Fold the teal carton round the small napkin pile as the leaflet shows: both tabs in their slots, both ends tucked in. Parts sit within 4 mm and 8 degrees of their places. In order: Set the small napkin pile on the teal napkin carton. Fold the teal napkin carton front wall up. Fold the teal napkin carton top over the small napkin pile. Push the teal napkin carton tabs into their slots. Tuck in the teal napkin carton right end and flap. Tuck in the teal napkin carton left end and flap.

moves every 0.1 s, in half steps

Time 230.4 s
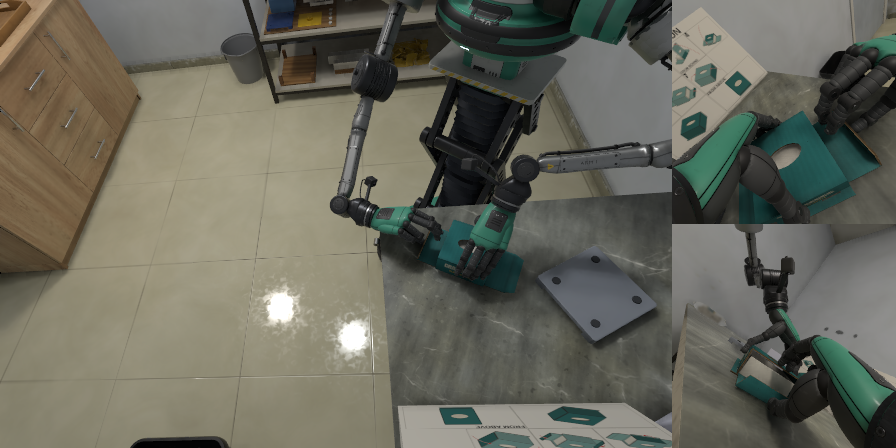C555 R530697368572558462551418473047t515516624i524578626m506578625r490540566l478540559e506648456 L552696356484599501548507588096t514522617i521390622m504395625r488395622l472394601e654627369

R490502507503502501500 L498494501
R489502505501502502500t501501500 L498484501
Rt499499500 L498476501
Rt499498500 L500474500
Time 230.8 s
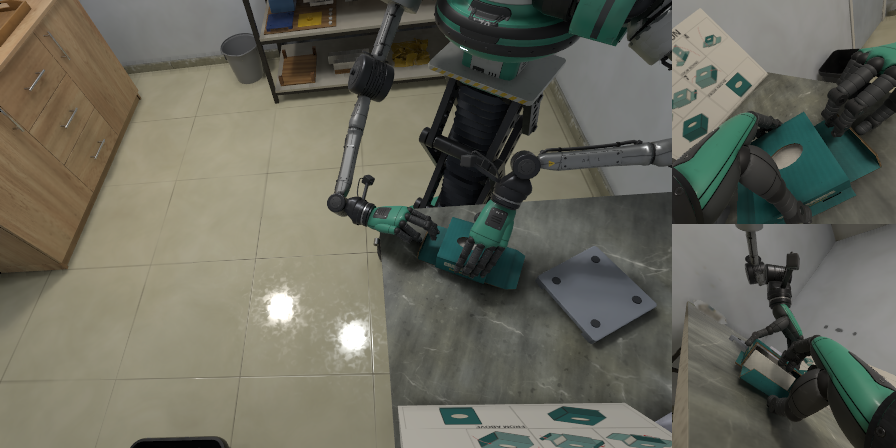C555 R528697369571559462552419472046t516517624i524578626m506578625r490540566l478540559e504650459 L551693357485599502548505588096t516522618i522391623m504395625r488396623l472394601e654626368

R504500499t499498500 L501482502
R506500498499500498500 L500490500
R508500497
R508500495
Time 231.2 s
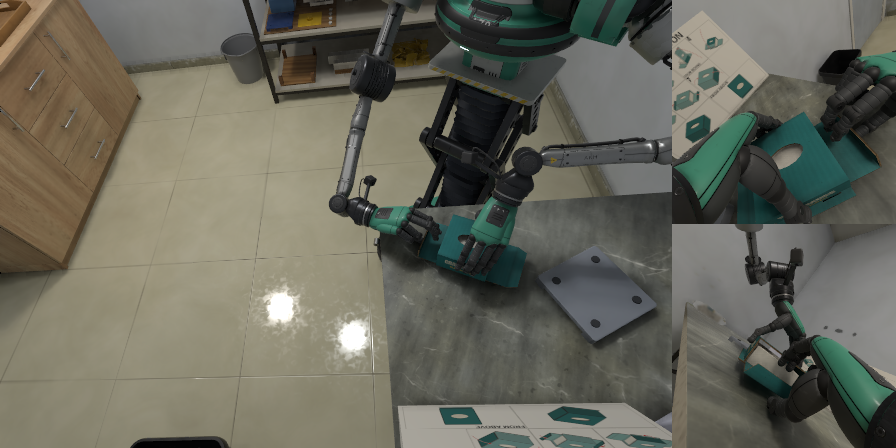C555 R530697369572558462551419473047t516516624i524578626m506578625r490540566l478540559e505650458 L552691357486599503548505588096t516522618i522391623m504395625r488396623l472394601e654625368

R511500495499500498500 L500500500
R509500496 L500504500
L501512502
R502500499 L501518502
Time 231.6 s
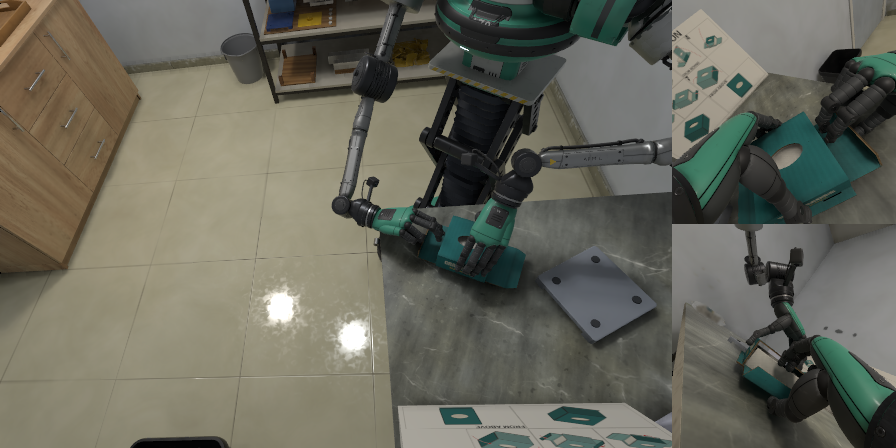C555 R531697368572558462551418473047t516516624i524578626m506578625r490540566l478540559e506649457 L552693357486599503548505588096t516522618i522391623m504395625r488396623l472394601e654626368

Rt499500500 L501520502
L501522502
L500524500
L500522500
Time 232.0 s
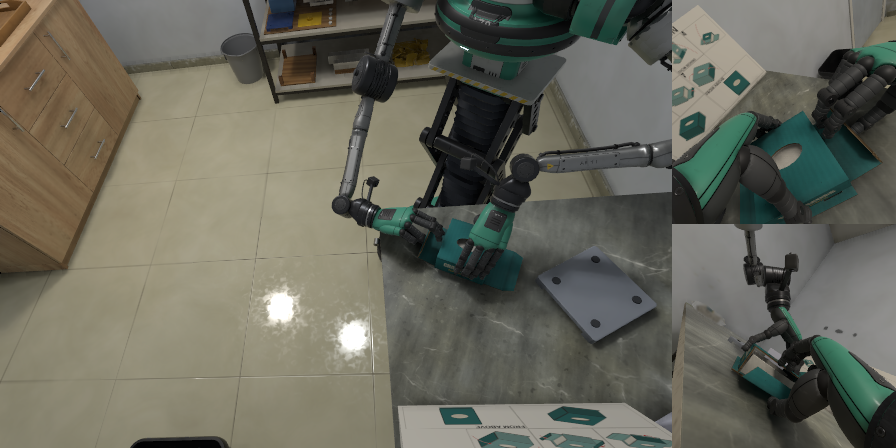C555 R531697368572558462551418473047t515516624i524578626m506578625r490540566l478540559e506649457 L551696357485599502548506588096t516522617i521391623m505395625r488396623l472394601e653627369

L503520501
hold
L502518499502500496500
hold
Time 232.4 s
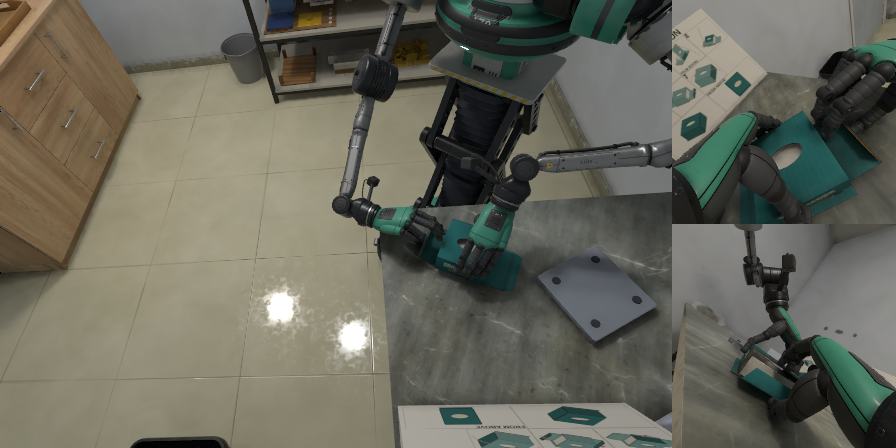C555 R531697368572558462551418473048t514515624i524578626m506578625r490540566l478540559e506649457 L552696357484599500548508587096t516522617i522391623m505395625r488396623l472394601e654628369

Lt499490503i499510503m499501500r500499499
Rt501501500
L501516497
Lt499493503m500504501r500503501
R497502495
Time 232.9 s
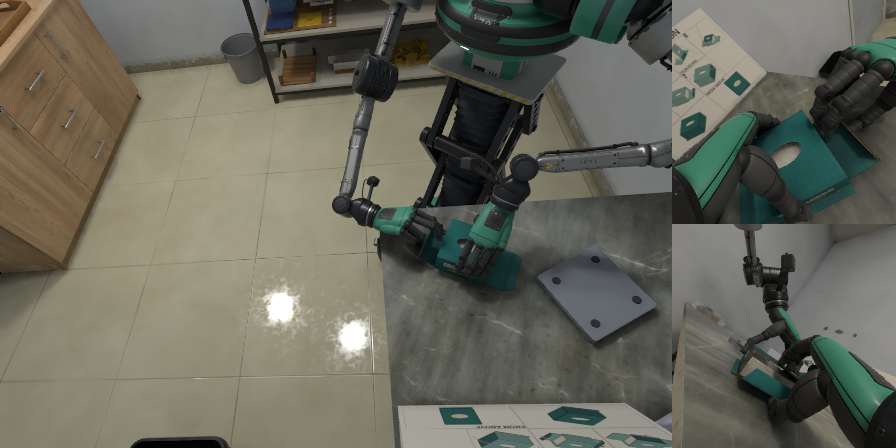C555 R531697368572558462551418473048t514515624i524578626m506578625r490540566l478540559e506649457 L552697357484599500548507587096t516520618i521390622m504394625r488394621l472394601e653628369

Lm500503501r500502501
Rt501501500
hold
hold
R502496496t501500500i500494500m500494500
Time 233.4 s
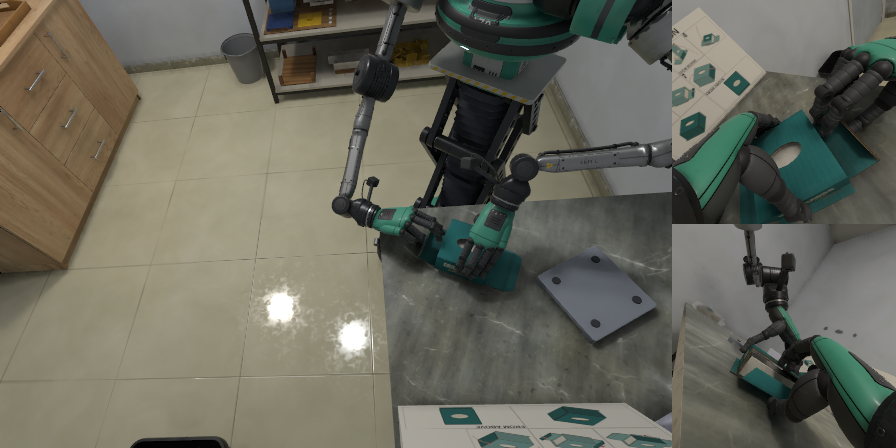C555 R531697368572558462551418473047t515516624i524578626m506578625r490540566l478540559e506649456 L552697357485599501548507587096t516520619i521390622m504393625r488394622l472394601e653628369

R506488494500498500500t500500499i500488500m500489500
R507486493t500501500i500487500m500488500
R506486491499498498500t500501500i500486500m500488500
R506488494t501502500i500495499m500494500
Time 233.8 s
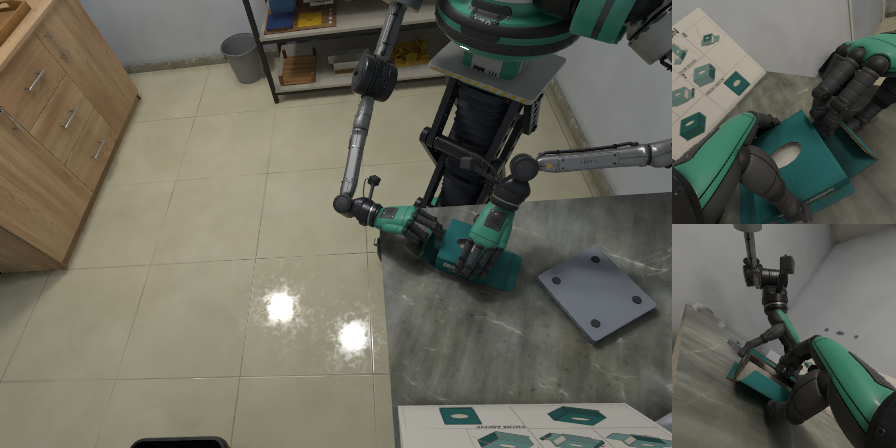C555 R532695368573557462551418474038t514511624i524563626m506564626r490540566l478540559e506650457 L552697357485599501548507587096t516520619i521390622m504393625r488394622l472394601e653628369

R505488492499500496500t501508500i499500499m500501499
R506492494499500496500t501515499i499500498m500501498r500500497l501500498
R506494494t502521497i499496498m500497497
R506498494498500497500r500500497l501501497
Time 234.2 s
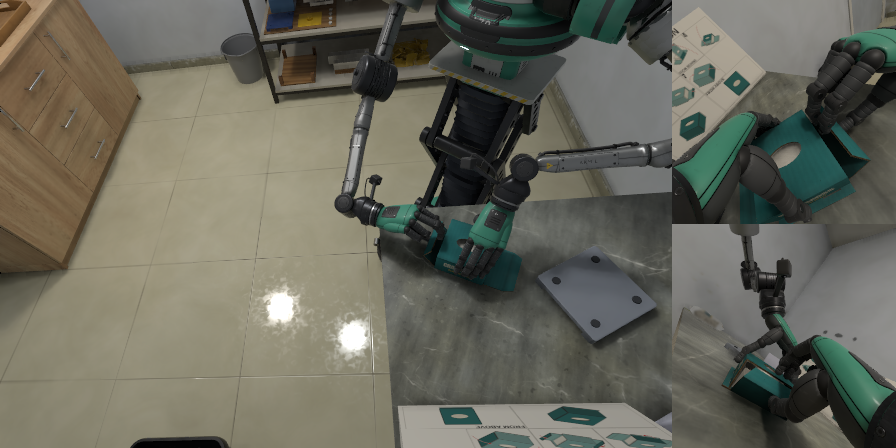C555 R534693367574556462550417474026t514520624i523560624m506562623r490540564l479540558e506650458 L552697357485599501548507587096t516520619i521390622m504393625r488394622l472394601e653628369

R503498493t502516497i500493499m500493499r500500497
R499500496r500500497l500500498
R496502498501500497500t500504500i500497501m500498501r500500497l500500498
R496504498499500496500t500499501r500501498l500500498
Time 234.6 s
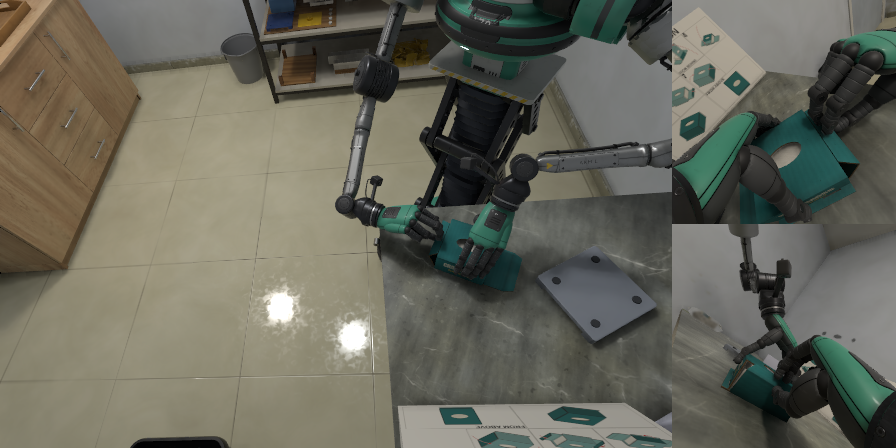C555 R534693367575554462549416475009t516531622i523554623m506556623r490540561l479540555e507650457 L552697357485599501548507587096t516520619i521390622m504393625r488394622l472394601e653628369

R496504498t500499501i500499501m500499501
R496506498499500498500t500501500i500498500m500498500r500501500l500500501
R496508498499500498500t500503500i500497500m500497500r500500501e502486484
R499508498m500497500e502486482
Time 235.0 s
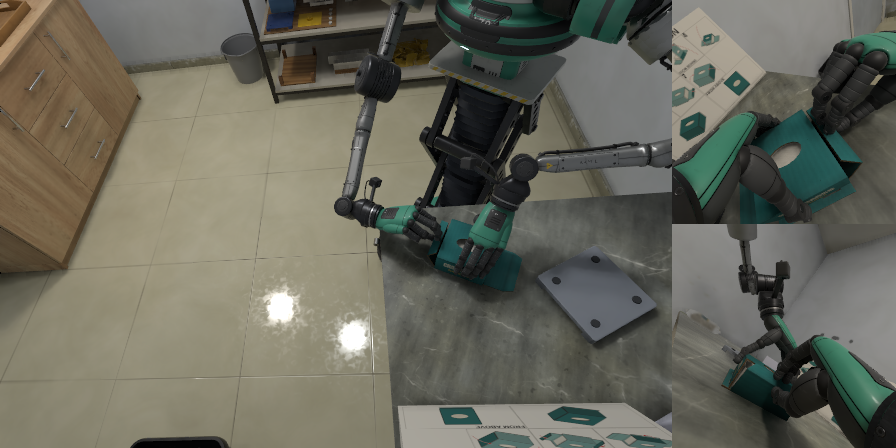C555 R533693367576552461547415476009t516530623i523553624m506555623r490541559l478540554e507648454 L552697357485599501548507587096t516520619i521390622m504393625r488394622l472394601e653628369

R496508498t500503500i500497500r500500501e507486481
R498510497t499503500i500496499m500497500e514482474
R499512496500500500500
Ri499496499m500496499
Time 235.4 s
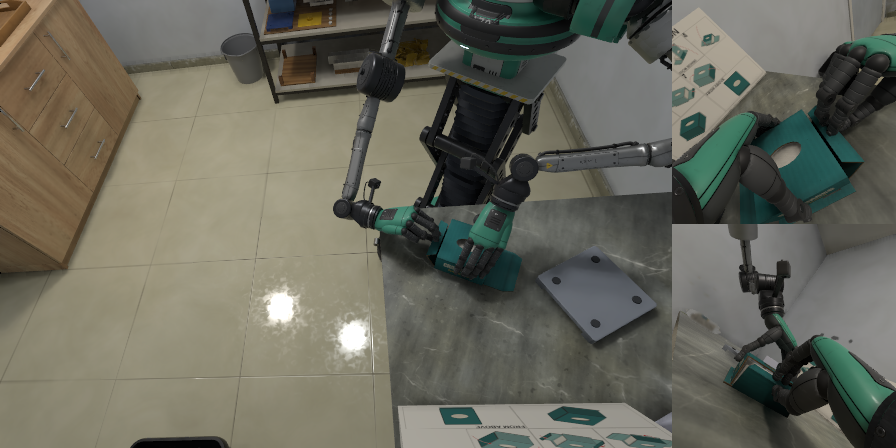C555 R533695367576552461546414477005t516533623i524551625m506553624r490541561l478540555e510644449 L552697357485599501548507587096t516520619i521390622m504393625r488394622l472394601e653627369

Rt500503500
Ri499496499
Rt500503499i499496499
hold
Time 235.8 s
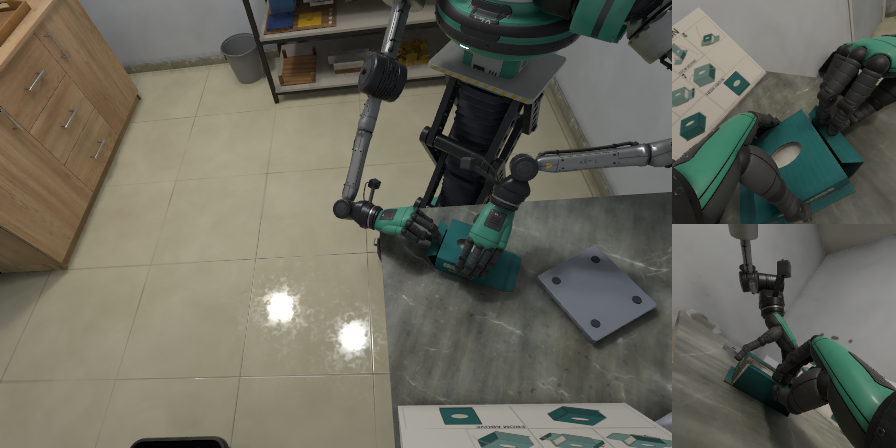C555 R533695367576552461546414477003t516533624i523551625m506552624r490541561l478540555e510643448 L552697357485599501548507587096t516520619i521390622m504393625r488394622l472394601e653627369

R504502495e495508508
R508500495e490516518
R510498493e490516521
R510498493e493512514
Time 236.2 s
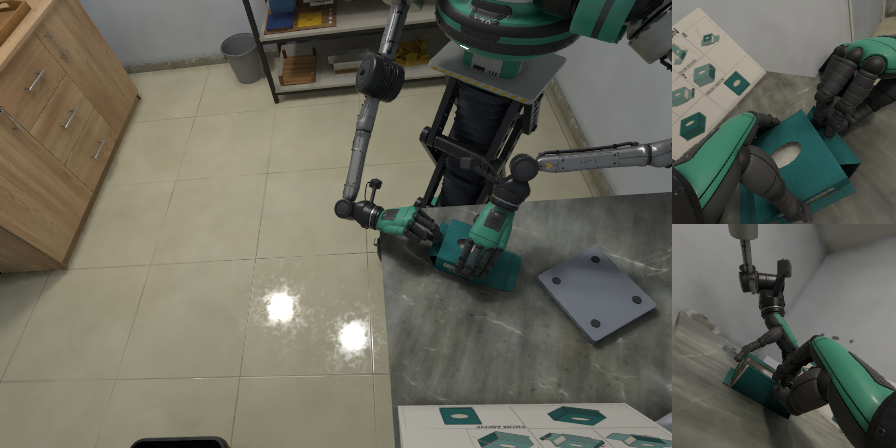C555 R534694367576552461546414477003t516533623i523550625m506551624r490541561l478540555e509645451 L552697357485599501548507587096t516520619i521390622m504393625r488394622l472394601e653628369

R508500495e495506508
Re499504503
hold
hold
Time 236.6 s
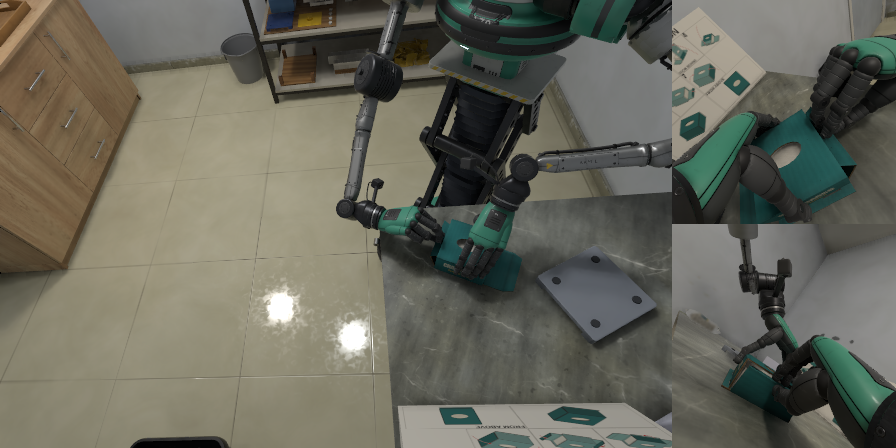C555 R535693366576552461546414477003t515533623i523550625m506551624r490541561l478540555e508646452 L552697357485599501548507587096t516520619i521390622m504393625r488394622l472394601e653628369

R502500496m500499500
R503498493504500502500t500501500i500499500m500499500
R503496493t500499500i500501500m500501500
R506494494502500503500t500499500i500502500m500502500
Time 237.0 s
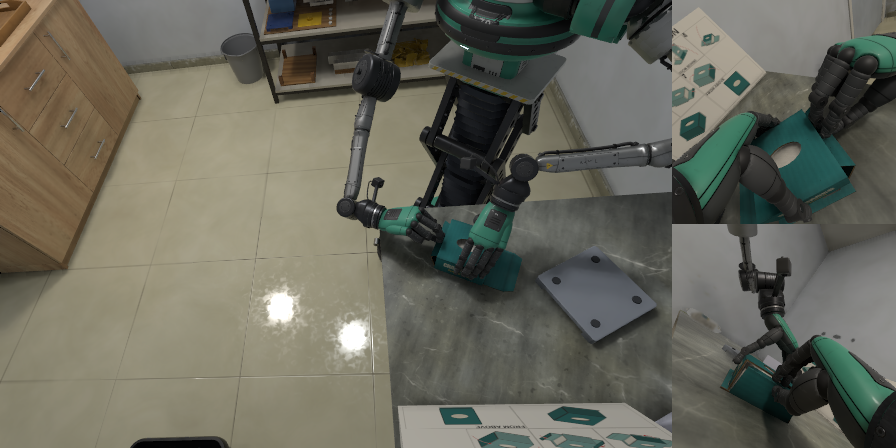C555 R535693366575553462547415475003t515532623i523550625m506550624r490541561l478540555e507647454 L552697357485599501548507587096t516520619i521390622m504393625r488394622l472394601e653628369

R509494492501500504500t500499500i500504500m500503500
R511496491503500505500t500499500i500506501m500503500
R512496490503500505500t500497499i501509501m500505500
R514496488502500503500i501511503m500506501
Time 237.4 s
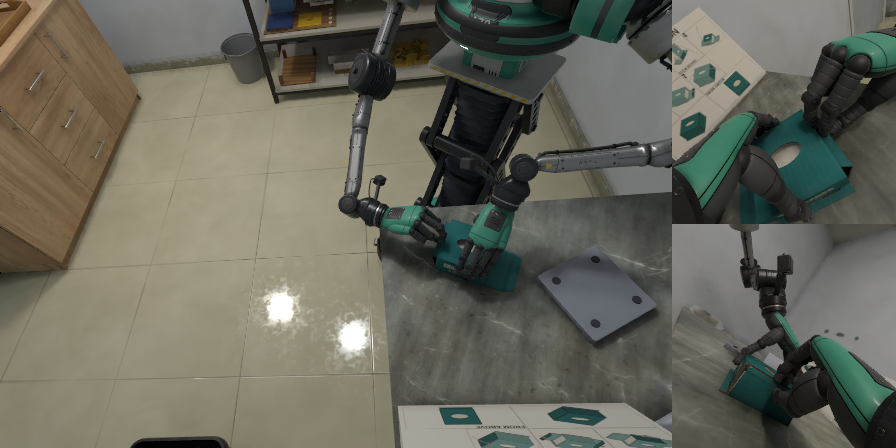C555 R536692365573557463550418474007t515528624i522548623m506552623r490541561l478540555e504648457 L552697357485599501548507587096t516520619i521390622m504393625r488394622l472394601e653627369

R516498487502500503500i502513503
R514498488502500503500i502516505m500501500
R515500490t501500500i503518506
R517500489499500503500i503520507m500499500
